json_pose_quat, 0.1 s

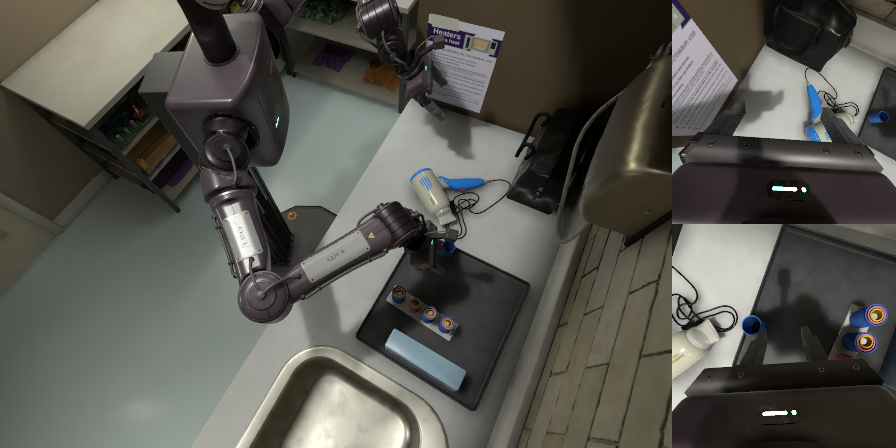R 556 -309 992, 50 -3 -87, -6 -100 0, 49. L 554 88 1151, 64 -4 -77, -6 -100 0, 110. Base. Camera 428 -661 1907, -15 44 -89, 99 8 -12
{"right": {"position": [0.556, -0.309, 0.992], "rotation": [0.007, 0.966, -0.030, 0.258], "gripper": 0.049}, "left": {"position": [0.554, 0.088, 1.151], "rotation": [0.009, 0.939, -0.029, 0.342], "gripper": 0.110}, "base": [0.000, 0.000, 0.000]}

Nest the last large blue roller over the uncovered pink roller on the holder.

{"right": {"position": [0.579, -0.266, 0.982], "rotation": [0.001, 0.966, -0.006, 0.257]}}
